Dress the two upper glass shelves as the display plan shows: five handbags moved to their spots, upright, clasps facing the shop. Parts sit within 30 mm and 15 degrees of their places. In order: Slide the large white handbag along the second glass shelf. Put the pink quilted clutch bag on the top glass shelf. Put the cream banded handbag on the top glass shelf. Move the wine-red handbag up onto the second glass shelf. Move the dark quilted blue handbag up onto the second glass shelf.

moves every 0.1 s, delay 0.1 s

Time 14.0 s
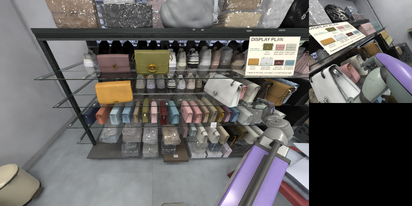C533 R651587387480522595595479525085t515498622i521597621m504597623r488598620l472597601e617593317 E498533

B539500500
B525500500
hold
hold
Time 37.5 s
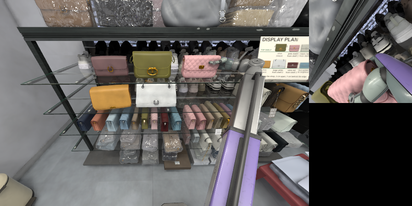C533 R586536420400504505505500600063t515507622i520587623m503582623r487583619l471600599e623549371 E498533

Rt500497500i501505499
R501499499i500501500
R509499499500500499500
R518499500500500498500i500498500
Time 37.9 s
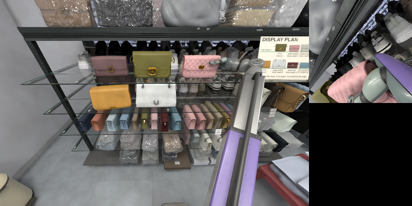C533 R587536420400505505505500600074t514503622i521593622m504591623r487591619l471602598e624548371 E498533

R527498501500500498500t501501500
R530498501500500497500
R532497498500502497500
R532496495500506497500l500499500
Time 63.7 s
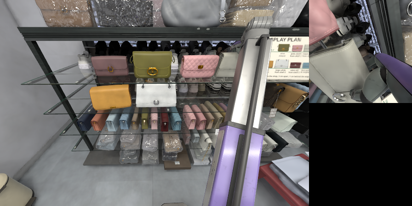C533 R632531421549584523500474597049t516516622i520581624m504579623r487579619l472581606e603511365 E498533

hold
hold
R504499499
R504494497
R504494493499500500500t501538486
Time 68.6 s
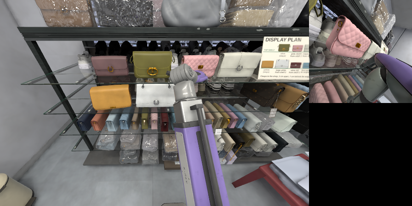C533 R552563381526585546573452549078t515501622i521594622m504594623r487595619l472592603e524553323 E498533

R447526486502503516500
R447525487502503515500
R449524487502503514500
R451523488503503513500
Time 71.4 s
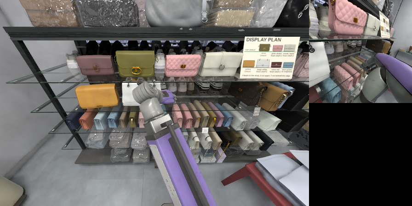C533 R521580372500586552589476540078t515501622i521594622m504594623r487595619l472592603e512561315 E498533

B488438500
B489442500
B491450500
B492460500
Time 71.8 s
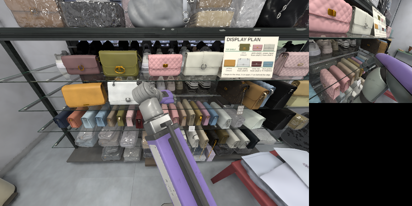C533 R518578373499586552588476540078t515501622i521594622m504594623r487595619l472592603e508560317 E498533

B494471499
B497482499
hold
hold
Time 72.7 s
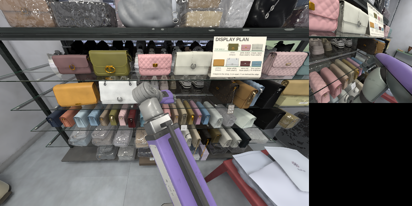C533 R512580373500586552589476539078t515501622i521594622m504594623r487595619l472592603e499562317 E498533

R501508500e500508500
R501513500e500514500
R501518500e500519500
R501523499e501523499
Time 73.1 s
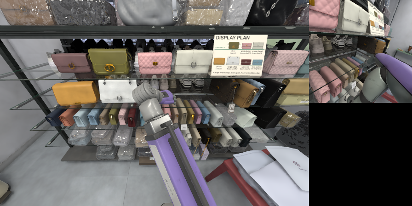C533 R515581373500586552589476539078t515501622i521594622m504594623r487595619l472592603e502561317 E498533

R501526499e500527499
R501530500e500530499
R501530500e500530500
R501526500e500526500
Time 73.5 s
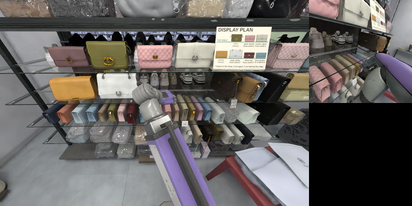C533 R512582373500586552589476540078t515501622i521594622m504594623r487595619l472592603e500563317 E498533

R501521500e500522500
R501521500e500522500
R501523500e500524500
R501526500e500526500
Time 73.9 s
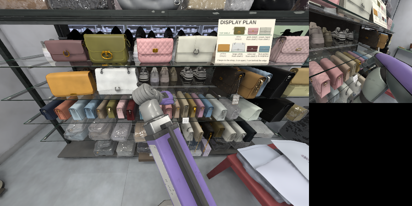C532 R511580373500586552589476539078t515501622i521594622m504594623r487595619l472592603e499561317 E498533

R501524500e500525500
R501524499e501524499
R501523499e500524500
R501524500e500524500
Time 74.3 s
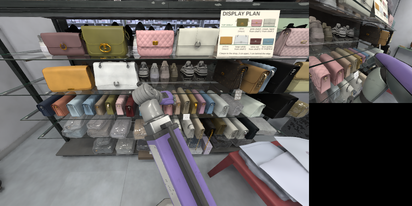C533 R514584368500586552589476540078t515501622i521594622m504594623r487595619l472592603e502565312 E498533

R501521500e501521500
R501520500e500521500
R501521500e500522500
R501524500e500525500
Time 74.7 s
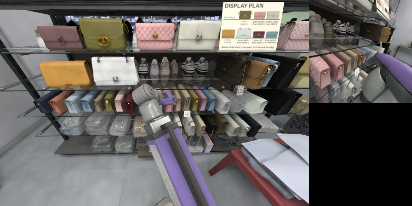C533 R513583374500586552589476540078t515501622i521594622m504594623r487595619l472592603e501564318 E498533

R501525500e500525500
R501521500e500522500
R501521500e500522500
R501523499e500524500
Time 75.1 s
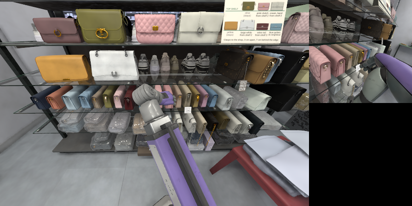C533 R509587373500586552589476539078t515501622i521594622m504594623r487595619l472592603e496569317 E498533

R501522499e500523500
R501518500e500519500
R501513500e499515501
R501508500
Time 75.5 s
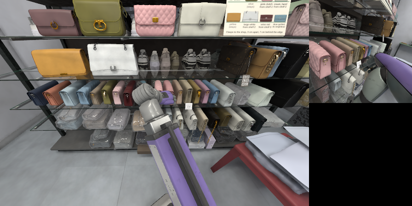C533 R513583373500586552589476540078t515501622i521594622m504594623r487595619l472592603e500564317 E498533

hold
hold
hold
hold
R494502502502501502500
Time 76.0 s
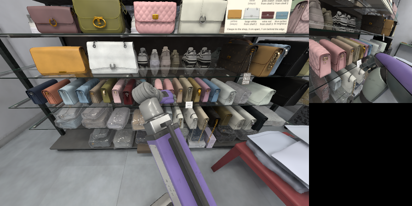C533 R513580372500586552588476540078t515501622i521594622m504594623r487595619l472592603e501562316 E498533

R486504506505502503500
R475506510510504505500
R467508513513505507500
R461508515515505508500
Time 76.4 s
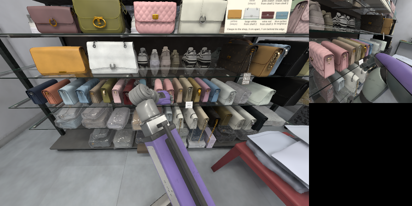C533 R506582375498580559591477534078t515501622i521594622m504594623r487595619l472592603e493566317 E498533

R460509516517505508500
R460508516518505509500
R461508515518505509500
R463507515518505508500
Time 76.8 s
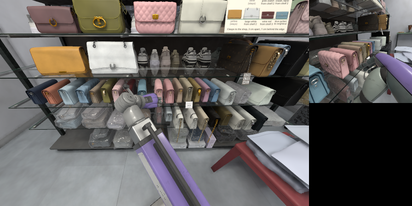C533 R490585381495565576596481523078t515501622i521594622m504594623r487595619l472592603e480574319 E498533

R464507514518505508500
R463507514518504508500
R463507514518504508500
R463507514519504507500
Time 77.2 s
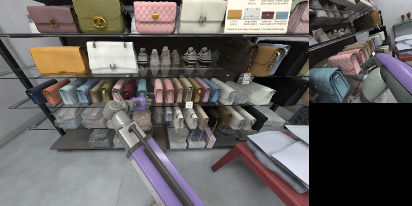C533 R475587388495544590598487512078t515501622i521594622m504594623r487595619l472592603e466583322 E498533

R462507514519505507500
R463508513518505506500
R465507512517504505500
R473505510513503504500
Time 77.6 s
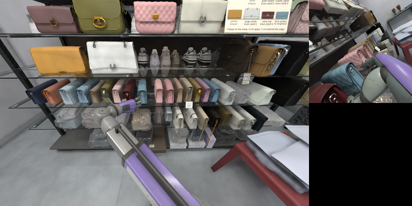C533 R460589393499520598600493503078t515501622i521594622m504594623r487595619l472592603e450593328 E498533

R481503507509502503500
R490501503
hold
hold
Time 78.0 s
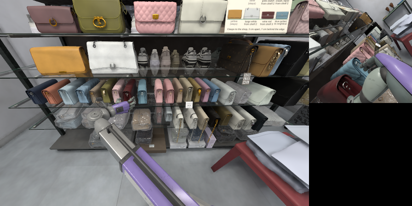C533 R453590396501509600600496499078t515501622i521594622m504594623r487595619l472592603e444596330 E498533

R502499500500500500500
hold
R500500505500501500500
R498500513500503500500
R497500522500504500500
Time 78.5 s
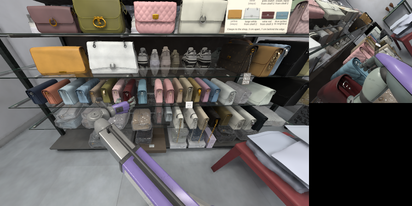C533 R453590397502509600600496499078t515501622i521594622m504594623r487595619l472592603e443596333 E498533

R497499529500504500500
R499499531t500503500i500497501m500497500r500496500l500503499
R501499528t500505500i500495501m500495500r500494500l500500501
R502500523m500495500l500501500
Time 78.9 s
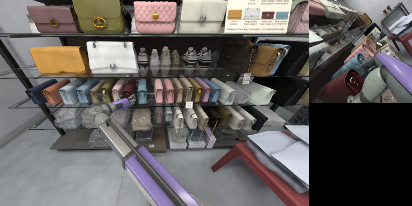C533 R452590408506509599600496494075t515502622i521592622m504593623r487593619l472594602e440596344 E498533

R502500520t500503500i500498500m500499500l500497501
R502499519t501513500i500494501m500498500r500496500l500495502
R502499518t501523498i500490501m500495500l500494502
R502499517t501522498i500490501
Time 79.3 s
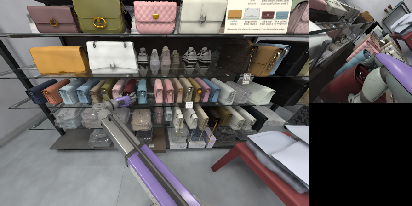C533 R453590416506509599600496494064t515509622i521586623m504589623r487587619l472590604e440595351 E498533

R501499517t500497500i500503500m500501500r500502500l500501500
R501499513t499495500i500505499
hold
Rt499497500i500503500
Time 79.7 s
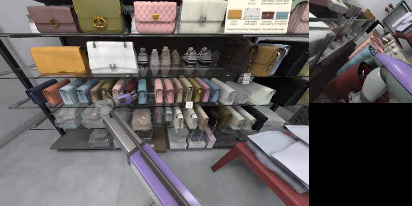C533 R453591422506509599600496494067t515507622i521588623m504588623r487588619l472589604e440595356 E498533

Rt500499500i499500500
Rt500504500i500496500m500496500r500496500l500497501
R500499500t500506500i500495500m500495500r500494500l500496501
Ri500495500m500495500l500496501
Rt500499500i500494500m500495500r500495500
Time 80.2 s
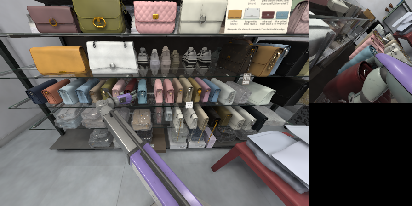C533 R453591422506509599600496494062t515509622i521585623m504585623r487584619l472586605e440595356 E498533

Ri500493500m500495500r500495500l500501500
Ri500494500m500495500r500495500l500501500
Ri500499500m500495500r500495500
Rm500495500r500495500l500497501
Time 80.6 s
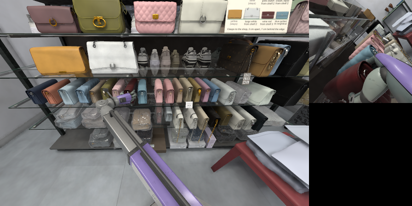C533 R453591422506509599600496494058t515507622i521580623m504580623r487579619l472586605e440595356 E498533

Rm500495500r500499500l500496501
Rt500508499i500496500m500498499r500499500l500495501
Rt501525496i500487499m500495498r500497500l500493501
Rt503538490i499480497m500490497r500495499l500492501
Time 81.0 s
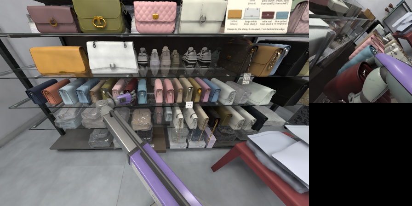C533 R453591422506509599600496494055t515508622i521580623m504577623r487577619l472581606e440595356 E498533

R501495497501500500500t503541488i499476497m500487497r501493499
R501489494503500500500i499476496r501492499l500497501
R500485490504500500500t501540487i500475496m501487496
R500485486504500501500
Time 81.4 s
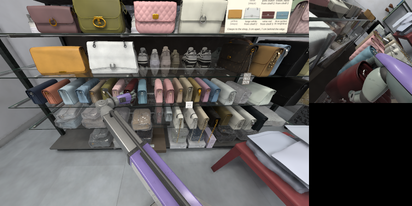C533 R453589421506508600600496495052t517511623i520580623m503576623r487576619l472577607e440595355 E498533

R500488487504500501500m501488497l501499500
hold
R501496497
R501498499t499541486l499499500
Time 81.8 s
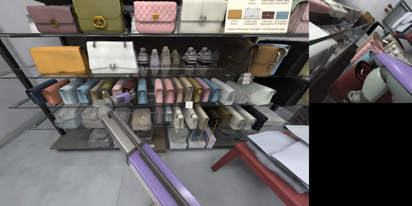C533 R452585417506504600600497495052t517510623i520579623m504576622r488575619l473578607e440593351 E498533

hold
hold
hold
R501498499502500500500
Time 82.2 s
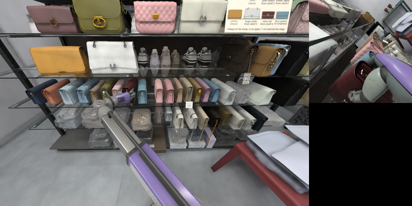C533 R452585417506504600600497494052t516510623i520579623m503576622r488576619l473578607e440593351 E498533

R501497499
hold
Rt498541486i501476496
R501498499
hold
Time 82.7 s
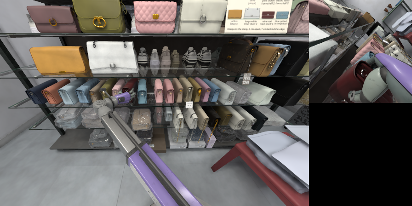C533 R452585417506503600600497494052t516510623i520579623m503576623r488576619l473579607e440593351 E498533

R501498498
R503494491502499500500
R505490481502497500500
R508484466502494500500
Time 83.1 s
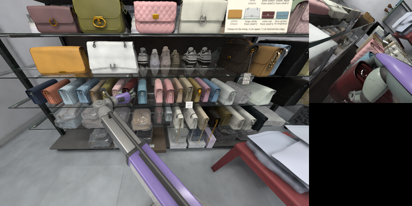C533 R453584415505503600600497495052t515510623i521579623m503576623r488576619l473579607e441592348 E498533

R510481455502492501500
R512480446501490501500
R514481443500490501500
R515482443498489500500
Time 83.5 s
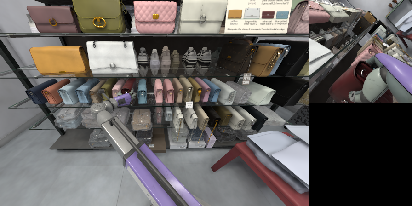C533 R456578397493503600600498507052t515510623i521579623m503576623r488576619l473579607e452587327 E498533

R515481444497488499500
R512480450497486499500
R506480458497483499500
R497483471497482500500
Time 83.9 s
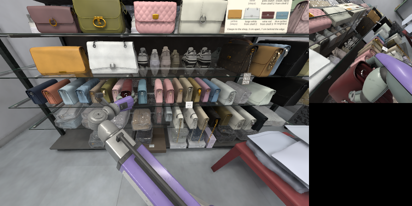C533 R460572378479508597598497522052t515510623i521579623m503576623r488576619l473579607e463582310 E498533

R489486482497480501500
R484488491498480501500
R483489495498480501500i500477496m501489498r500494499l498498500
R483489498498480501500
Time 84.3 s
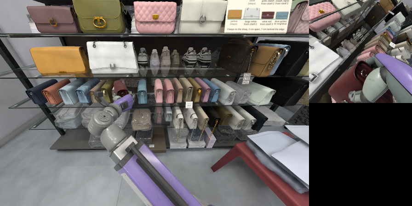C533 R455566369452513587587500549052t515510623i521579623m503576623r488576619l473579607e474576300 E498533

R483489500497479501500
R485488502498478500500t500540486l499497501
R488486502499479500500
R493484503500479501500
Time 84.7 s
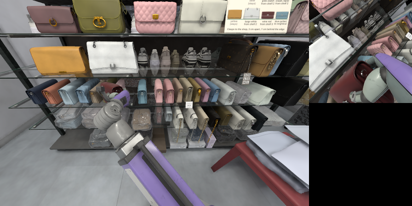C533 R448563369429517569570502571052t513510623i521579623m504576623r487577619l471580607e481571302 E498533

R497481504501479502500
R504478507503480504500t500541486l501497500
R511475509505481505500
R519474512506483506500
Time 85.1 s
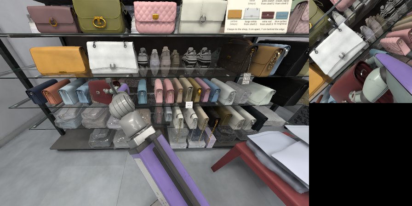C533 R446556370413514547548503588052t514510623i521579623m504576623r487576619l471580607e492566308 E498533

R526474513505485506500
R531474515505487507500
R535475517504489507500
R539476518504489507500
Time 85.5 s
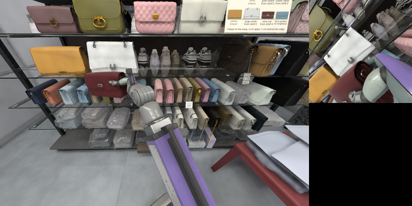C533 R453547374405507531531500595052t514510623i521579623m504576623r487576619l471580607e503563315 E498533

R542477519503489506500
R546476521502489506500
R549476523501489506500
R552476524501489506500
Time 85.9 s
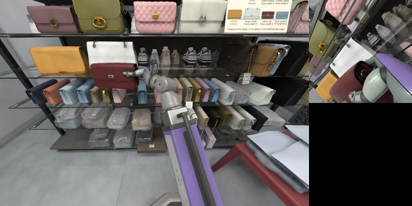C533 R472537382401498515515498599052t514510623i521579623m504576623r487576619l471580607e524557330 E498533

R552478526501490505500
R553480528500491505500
R551484530500492504500
R551487532500493503500l501498500
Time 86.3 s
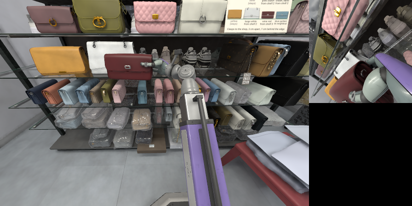C533 R489530391400494503503498600052t514510623i521579623m504576623r487576619l472580607e539553342 E498533

R550489534501494502500
R549492537500495501500
R547495540500497500500
R544498543501499500500
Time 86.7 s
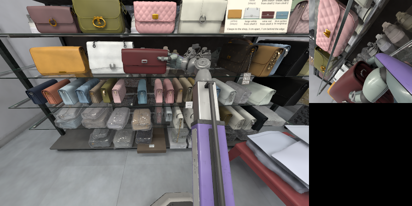C533 R511526406401493493493498600052t514510623i521579623m504576623r487576619l472580607e561547363 E498533

R539500545
R530504547501502500500
R521507546501502499500
R512510537501502498500
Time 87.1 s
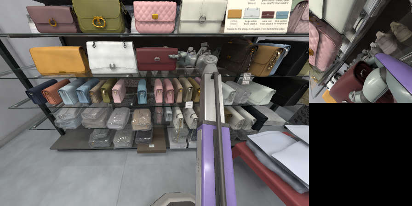C533 R525527424400495493493497600052t514510623i521579623m504576623r487576619l472580607e572547381 E498533

R507511525501502497500
R503512512501502496500
R501512504500501496500t500533491i500483498m501492498r500496500l500499500
R500508500t500511499i500494500m500497500r500499500
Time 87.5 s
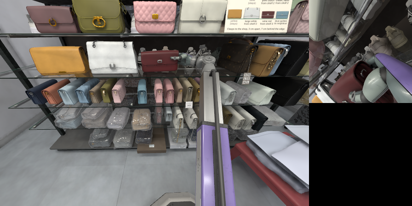C533 R527532433400501495495496600052t514510623i521579623m504576623r487576619l472580607e574549387 E498533

R501503500t500499500i500501500m500501500r500500499l501500500
Rr500500499l500501500
R501499499i500501500m500501500r500501500
Rt500501500i500501500m500501500l500502500
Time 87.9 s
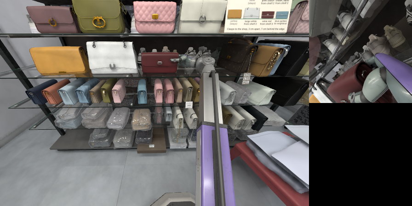C533 R527534433400501495495496600057t514507624i521580623m504577623r487577619l472581607e574550387 E498533

Rt500498499i500503500m500503500r500503500l500503499
Rt500496499i500506500m500506500r500506500l501505498
Rt501496499i500509500m500509500r500509500l500508497
Ri500510499m500510500r500511500l500508497
R501499499t501496499i500510498m500511499r500510500l500508497
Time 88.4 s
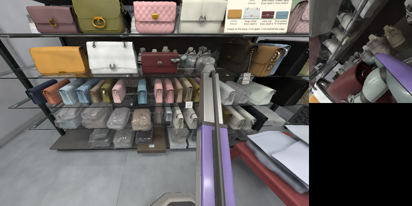C533 R528534433400501495495496600069t515503622i521588623m504585623r487585619l472589604e574550387 E498533

Ri500508498m500508499r500508500l500506497
Ri500504499m500505500l500503499
R503499500500500499500m500503500r500503500l500501499
R511498500500500498500t500497500i500501499m500503500r500504500l500501499
